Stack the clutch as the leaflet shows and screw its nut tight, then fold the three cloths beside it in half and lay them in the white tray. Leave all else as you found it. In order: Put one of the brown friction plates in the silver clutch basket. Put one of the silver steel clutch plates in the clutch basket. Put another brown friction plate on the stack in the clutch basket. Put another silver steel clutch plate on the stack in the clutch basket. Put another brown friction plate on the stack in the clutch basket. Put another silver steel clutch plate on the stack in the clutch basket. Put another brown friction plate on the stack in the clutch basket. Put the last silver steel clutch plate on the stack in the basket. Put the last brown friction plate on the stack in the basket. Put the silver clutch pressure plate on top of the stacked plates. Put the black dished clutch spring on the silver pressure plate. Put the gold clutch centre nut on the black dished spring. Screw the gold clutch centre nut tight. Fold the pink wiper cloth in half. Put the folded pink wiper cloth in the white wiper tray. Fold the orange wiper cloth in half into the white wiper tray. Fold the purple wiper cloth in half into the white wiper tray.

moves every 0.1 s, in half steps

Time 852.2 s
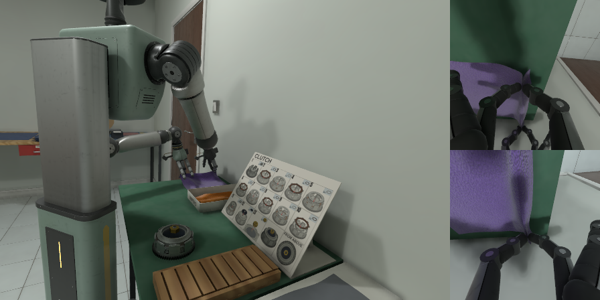C511 R485601588530594515453502588000t500495642i523602629m500513646r477602629e477538490 L440601564519597511452499588000t500504642i523398629m500487646r477398630e368556493

R501484488 L500486492
R502488490 L500488492
R500492492 L500490494
R500494494502498500500 L500492496
hold
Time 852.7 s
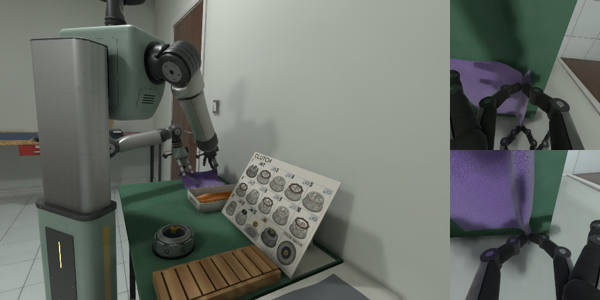C511 R486598586530594515452501588000t500495642i523602629m500513646r477602629e478540488 L440599563519598511452499588000t500504642i523398629m500487646r477398630e368556492

R500496498500500500500 L498498498
hold
R498498498
hold
hold
R498496498
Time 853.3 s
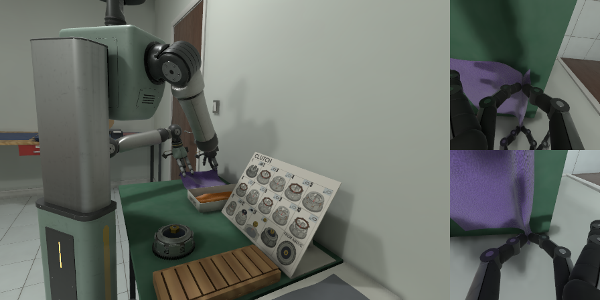C511 R486598586530594515452501588000t500495642i523602629m500513646r477602629e478540488 L440599563519598511452499588000t500504642i523398629m500487646r477398630e368556492

R498488498e500488504 L500490498e502490500
R498474498e500472504 L500474498e502474500
R500458498e500460504 L498458498e504462502
R500448498e500456504 L498448498e506458502
R498450498e500456504 L498450498e506458502
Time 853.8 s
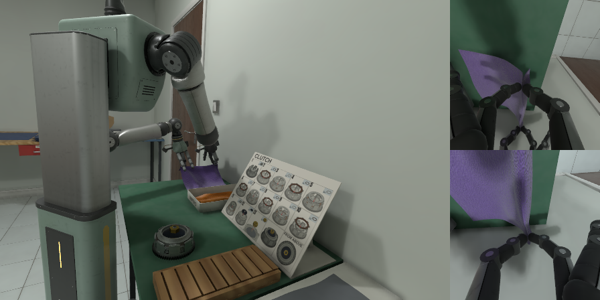C511 R486588586530594515452501588000t500495642i523602629m500513646r477602629e478533488 L440589563519597511452500588000t500504642i523398629m500487646r477398630e368549492

R498456498e500458504 L498458498e504458502
R500458498e500458504 L500460498e504458502
R500460498e500456504 L500460498e502458502
R498464498e500456504 L500462498e502458502
R498472498e500458504 L498472498e500460502
